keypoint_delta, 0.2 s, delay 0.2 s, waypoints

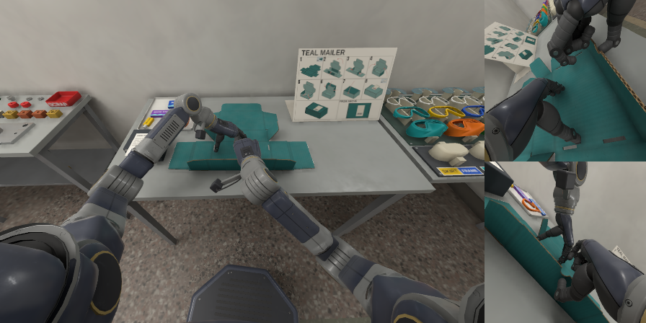R 1 456 396, 4 86 50, -27 -48 84, 28, tips 17 17 106, 16 76 107, 6 44 75, -10 40 66, -21 39 60. L -49 504 485, 3 100 3, -98 4 -18, 96, tips 14 11 123, 21 -106 124, 4 -106 125, -12 -107 122, -28 -103 103. Base. Head 7 51. Camera 518, 0 77 63, 100 0 0

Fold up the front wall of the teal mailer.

R554499577476512448468532444t498501498i500501500m500500500r500500500l500500500 L497519500499500495499502496t510504499i500500500m500499500r500501500l500499499 B500499500
